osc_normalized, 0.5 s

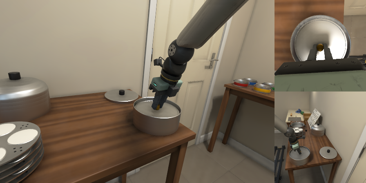R 481 17 77, 31 2 -95, 6 -100 0, 21. Camera 96 353 306, 80 -50 -33, -50 -86 7

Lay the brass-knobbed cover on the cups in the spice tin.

[0.001, 0.000, -0.054, 0.000, 0.000, 0.000, 0.21]
